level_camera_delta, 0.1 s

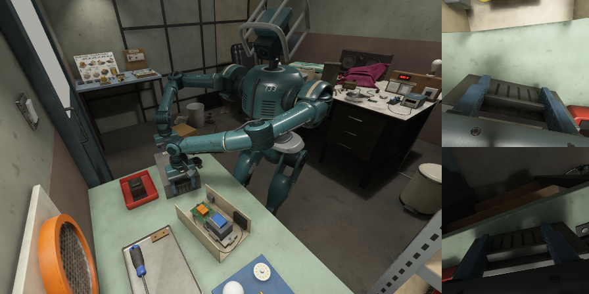R -286 614 856, 0 100 -1, 91 1 42, 69. L -175 613 612, 0 100 -1, -91 0 -41, 69. Base. Camera 662, -2 56 83, 100 3 0

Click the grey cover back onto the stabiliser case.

R500492500500500500486 L500492500500500500486 B500500500
